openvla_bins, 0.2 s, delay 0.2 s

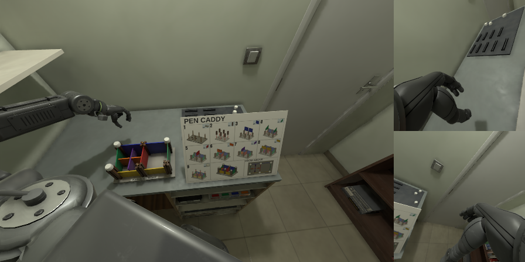R 429 -117 252, 0 66 75, 39 -69 61, 81, tips 13 -11 103, 18 89 104, 3 90 105, -10 90 102, -24 88 86. L -345 -41 623, 1 66 75, -41 69 -60, 36, tips 13 -15 104, 20 -63 105, 5 -63 105, -8 -34 55, -18 -33 50. Base. Head 23 49. Camera 598, 0 -66 -75

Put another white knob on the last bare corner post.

128 128 128 128 128 128 255 128 128 128 128 128 128 128 128 128 128 128 128 128 128 128 128 128 128 127 130 129 114 128 128 128 128 128 128 128 128 128 128 128 128 128 128 128 128 128 128 128 128
